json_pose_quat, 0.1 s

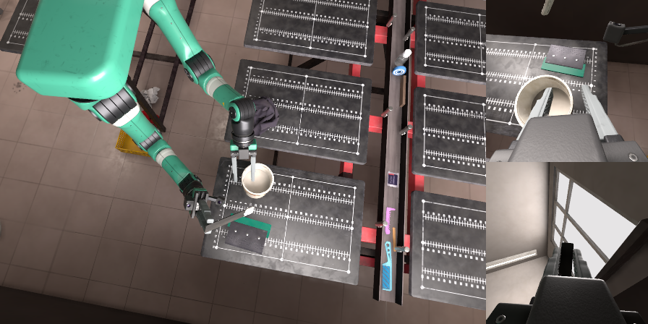R 263 -475 371, 40 -52 76, -14 -85 -50, 20. L 342 -306 186, 9 -66 -74, -99 -13 0, 46. Base. Camera 356 -497 1117, -2 25 -97, 100 9 0
{"right": {"position": [0.263, -0.475, 0.371], "rotation": [0.014, 0.215, -0.272, 0.938], "gripper": 0.020}, "left": {"position": [0.342, -0.306, 0.186], "rotation": [0.237, 0.701, -0.617, 0.270], "gripper": 0.046}, "base": [0.000, 0.000, 0.000]}

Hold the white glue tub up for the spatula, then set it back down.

{"right": {"gripper": 0.000}, "left": {"position": [0.342, -0.307, 0.167]}}
